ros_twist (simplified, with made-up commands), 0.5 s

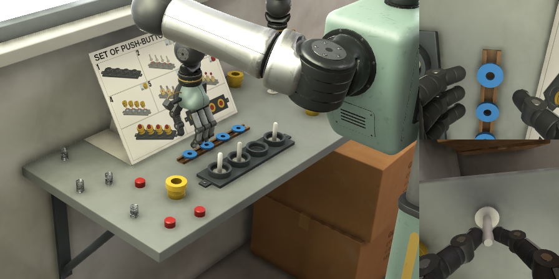R 620 -371 53, -3 0 -100, -100 0 3, 8, tips 0 -15 145, 23 98 134, 0 10 147, -23 101 130. L 526 100 69, -3 0 -100, 100 0 -3, 50, tips 0 34 145, 23 -33 146, 0 -34 147, -23 -33 146. Base. Camera -557 1239 942, 58 -65 -49, -73 -68 3

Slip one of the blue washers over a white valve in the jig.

right_twist: {linear: {x: 0.001, y: 0.000, z: 0.016}, angular: {x: 0.00, y: 0.00, z: 0.00}}
right_gripper: {position: 0.000}
right_thumb: {thumb_x: 0.000, thumb_y: 0.005, thumb_z: 0.000}
right_index: {index_x: 0.000, index_y: -0.022, index_z: 0.016}
right_middle: {middle_x: 0.000, middle_y: -0.003, middle_z: -0.001}
right_ring: {ring_x: 0.000, ring_y: -0.018, ring_z: 0.014}
left_twist: {linear: {x: 0.000, y: 0.000, z: 0.000}, angular: {x: 0.00, y: 0.00, z: 0.00}}
left_gripper: {position: 0.050}
left_thumb: {thumb_x: 0.000, thumb_y: 0.000, thumb_z: 0.000}
left_index: {index_x: 0.000, index_y: 0.000, index_z: 0.000}
left_middle: {middle_x: 0.000, middle_y: 0.000, middle_z: 0.000}
left_ring: {ring_x: 0.000, ring_y: 0.000, ring_z: 0.000}
cmd_vel: {linear: {x: 0.000, y: 0.000}, angular: {z: 0.000}}
